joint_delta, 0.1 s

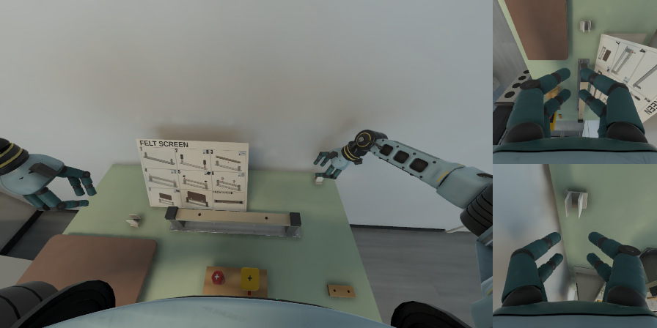R joints 72 52 -92 69 -75 57 8, 573 -294 114, 17 35 -92, -98 1 -18, 38, tips 19 -27 131, 19 27 131, -19 27 131, -19 -27 131. L joints 109 111 -95 123 -78 102 14, 300 429 309, 0 -18 -98, 100 0 0, 12, tips 19 14 131, 19 -14 131, -19 -14 131, -19 14 131. Torso joints 766. Base. Camera 129 5 681, 63 3 -78, 5 -100 0

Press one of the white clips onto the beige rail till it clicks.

R468462505424508471452500t500500500i500501500m500500500r500501500 L500501500501500500499501t500500500i500499500m500500500r500500500 B500500500
